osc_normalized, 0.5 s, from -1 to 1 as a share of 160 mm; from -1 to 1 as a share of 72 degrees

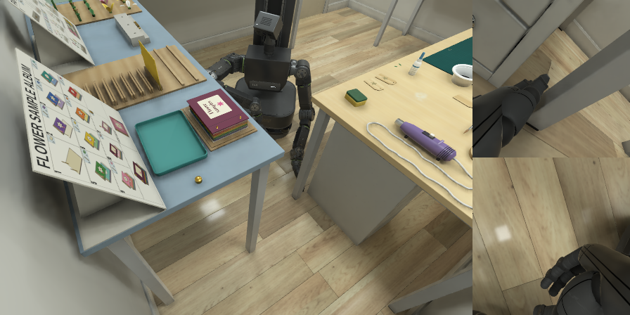R 414 46 265, 27 78 -57, -18 -54 -82, 18, tips 13 24 105, 20 55 105, 5 55 105, -8 34 56, -18 33 50. L 596 241 77, 81 -56 -16, -49 -80 36, 25, tips 47 -87 62, 22 -120 81, 4 -129 86, -15 -121 82, -34 -103 72. Base. Camera 1530 57 1368, -63 -11 -77, -17 98 1

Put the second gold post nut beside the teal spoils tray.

[0.000, 0.000, 0.000, 0.000, 0.000, 0.000, 0.55, 0.000, 0.000, 0.000, 0.000, 0.000, 0.000, 0.000, 0.000, 0.000, 0.000, 0.000, 0.000, 0.000, 0.000, 0.000, -0.023, -0.010, 0.104, 0.000, 0.000, 0.000, 0.40, 0.000, 0.000, 0.000, 0.000, 0.000, 0.000, 0.000, 0.000, 0.000, 0.000, 0.000, 0.000, 0.003, 0.006, 0.003, 0.000, 0.000, 0.000]
